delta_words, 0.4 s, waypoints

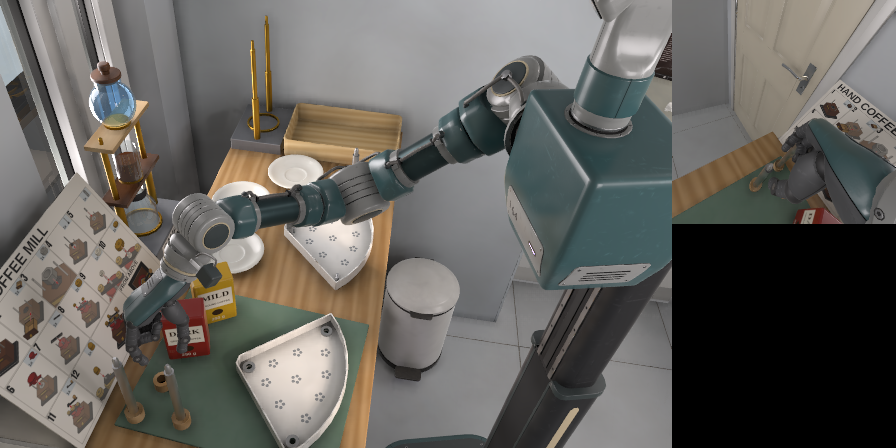R -234 781 521, 11 96 -24, -91 1 -40, 27, tips 15 17 124, 15 76 125, 6 43 74, -10 40 66, -22 39 60. Base. Camera 993, 4 69 73, 100 -5 0

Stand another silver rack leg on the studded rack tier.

R down 9 near 2 tipaway 0 close 1t500500500i500500500m499500500r500500500l501499500 B500500500
